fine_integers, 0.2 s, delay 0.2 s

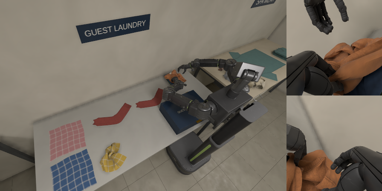R 637 -143 160, 11 9 -99, 79 60 14, 39, tips 13 14 105, 17 66 105, 3 66 105, -11 66 102, -24 68 92. L 617 -57 74, 43 -20 -88, -83 31 -47, 0, tips 14 -32 104, 19 -46 107, 2 -44 107, -10 -39 103, -23 -40 92. Base. Camera -134 838 1116, 54 -34 -77, -49 -87 5
63749,-14256,15984,13633,27552,1937,3932,1265,1369,10482,1739,6558,10523,326,6562,10505,-1065,6616,10239,-2351,6790,9179,61671,-5704,7378,-16031,23246,-6106,35,1436,-3186,10438,1893,-4575,10658,232,-4385,10675,-1035,-3852,10261,-2334,-4029,9197,0,0,0

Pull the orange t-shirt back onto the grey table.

68322,-9509,15120,12683,28714,123,3945,1272,1435,10482,1735,6530,10522,330,6586,10501,-1062,6620,10237,-2346,6803,9178,61671,-5731,7344,-16036,23259,-6103,0,2054,-7503,7360,1333,-1416,8840,477,-2859,9730,-1033,-3839,10255,-2324,-4075,9194,-6,7,2
